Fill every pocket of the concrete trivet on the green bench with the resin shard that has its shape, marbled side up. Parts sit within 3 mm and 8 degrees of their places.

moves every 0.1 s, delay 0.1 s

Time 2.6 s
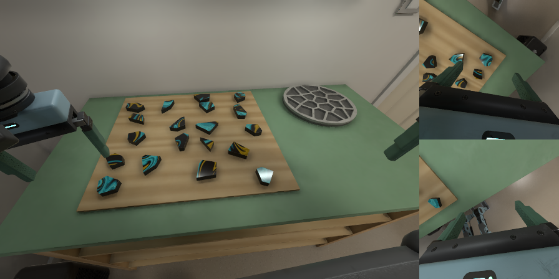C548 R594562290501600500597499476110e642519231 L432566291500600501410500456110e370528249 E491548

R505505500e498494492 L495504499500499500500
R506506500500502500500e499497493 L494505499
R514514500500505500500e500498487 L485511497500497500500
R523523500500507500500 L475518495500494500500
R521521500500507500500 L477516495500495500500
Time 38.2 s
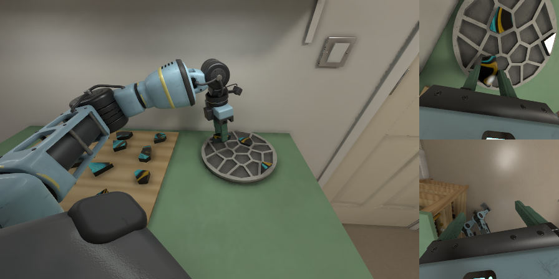C538 R614575187500600500535500406110e586519115 L514590367514599499530495405039e440551340 E540538

L559501499503522496500
L552503499503519496500
L538508500503515497500
L526511501502510498500
L514512501502505498500
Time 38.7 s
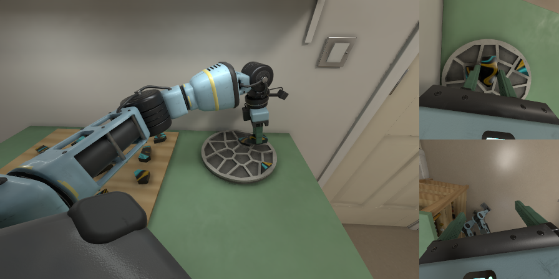C538 R614576187500600500535500406110e586519115 L542592366519598498493499400039e463551337 E540538

L507511501501503499500
L502507501
L500503500
hold
hold
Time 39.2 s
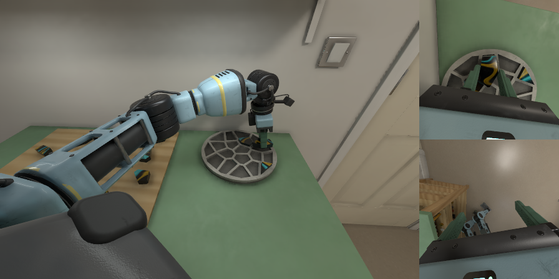C538 R614575187500600500535500406110e586519115 L545596367520598498489501401039e465553336 E540538

hold
L500500500
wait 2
L500504500500499500500
L500507500
L500507500
L501506500
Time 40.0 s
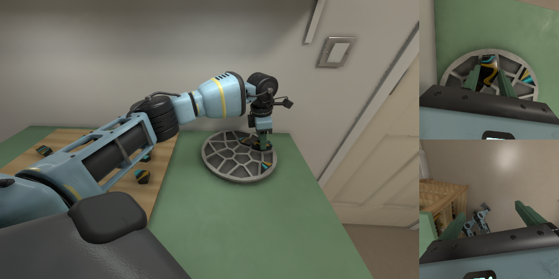C538 R614575187500600500535500406110e586519115 L545599367520598498490500400039e465554336 E540538

L500507500
L500507500
L500505500
hold
hold
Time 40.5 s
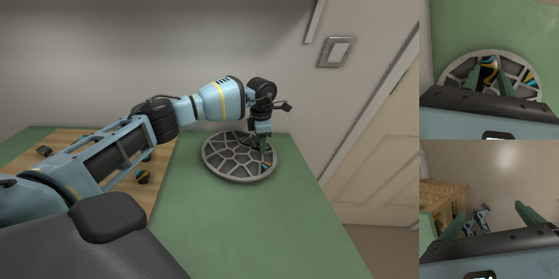C538 R614575187500600500535500406110e586519115 L545601367520598499490501400039e464555336 E540538

L500500500500500500515
L500500500500500500507
hold
hold
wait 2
L500494500
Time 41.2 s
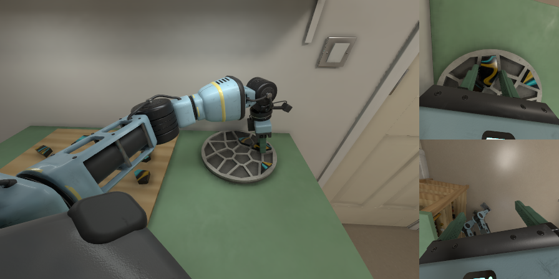C538 R614575187500600500535500406110e586519115 L545601367520598499490501400046e464555336 E540538

L499487500
L496482501
L490480502501502500530
L477482504502505501500
L463486505503507502500e466491508
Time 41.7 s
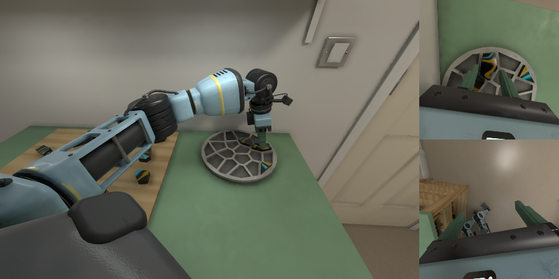C538 R614576187500600500535500406110e586519115 L542593367520598499488502401059e460551338 E540538

L450491508504510503500
L441495509504512504500
L438500509504513505500
L438500510504513505500
L438500510504512505500
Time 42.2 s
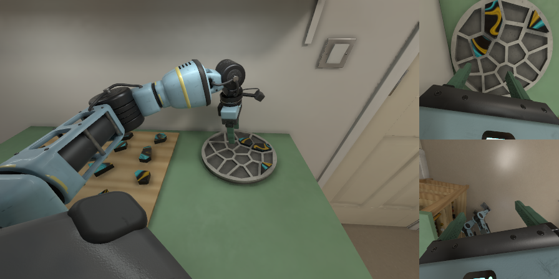C538 R614576188500600500535500406110e587519115 L512590371513599504467508406076e432550340 E540538

L437500509503512505500
L437501509503513505500
L438501510503513505500
L438500510503513505500
L438500510503513505500
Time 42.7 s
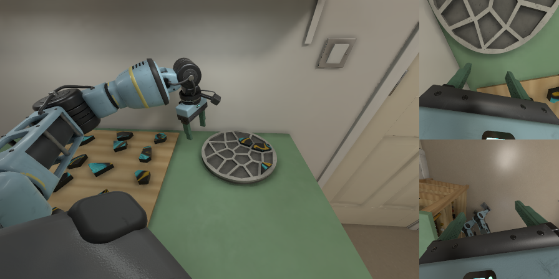C538 R614576188500600500535500406110e587519115 L477590376506599509444510417076e406550333 E540538

L438500510503512506500
L437500509503512506500
L438500509503513506500
L438500510503513506500
L438500510502512506500
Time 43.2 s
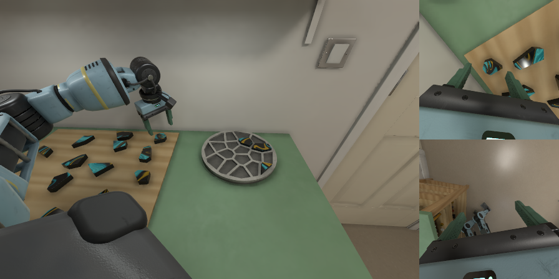C538 R614576188500600500535500406110e587519115 L442590381498599514425508434076e386548321 E540538

L439500510502512506500
L445502509502511505500
L452505507501510505500
L464510506501507504500e488500488
L476514504501505503500e492502492
